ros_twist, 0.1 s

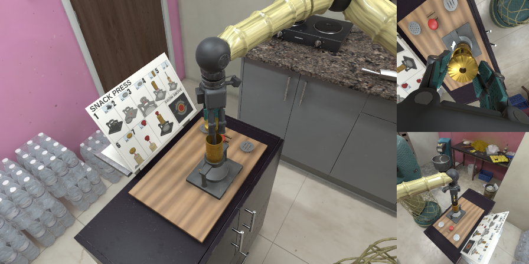R 735 -237 311, 0 0 -100, -40 92 0, 57. Camera 612 356 901, 20 -66 -72, -97 -23 -5

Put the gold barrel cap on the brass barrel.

twist: {linear: {x: 0.001, y: 0.002, z: -0.052}, angular: {x: 0.00, y: 0.00, z: 0.00}}
gripper: {position: 0.043}
